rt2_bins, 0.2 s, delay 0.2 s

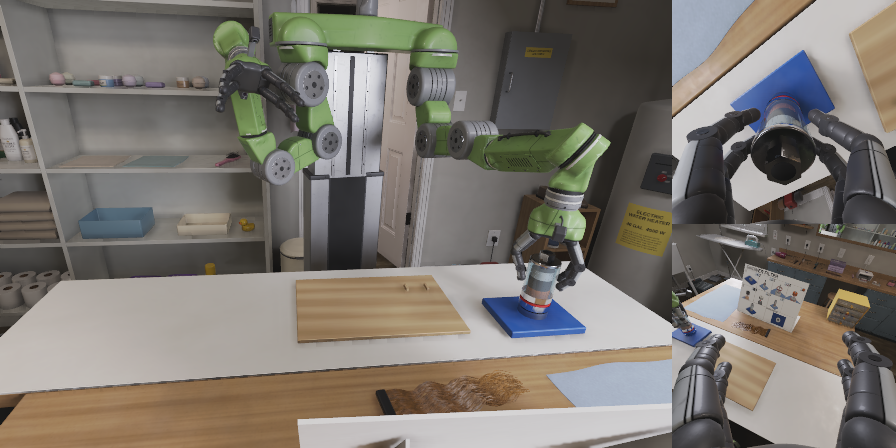R 378 -345 411, 89 11 -45, 19 -97 15, 126, tips 18 -74 147, 18 74 147, -18 74 147, -18 -74 147. L 634 168 104, -1 0 -100, -72 -69 1, 53, tips 19 34 146, 18 -34 146, -18 -35 147, -18 34 146. Base. Camera 1125 -434 468, -88 29 -38, 30 95 3

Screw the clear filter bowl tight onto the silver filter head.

0 128 128 128 128 128 128 0 128 128 128 128 128 128 128 128 128 128 128 128 128 129 127 128 126 130 175 128 128 129 128 126 129 128 126 129 128 130 129 128 128 128
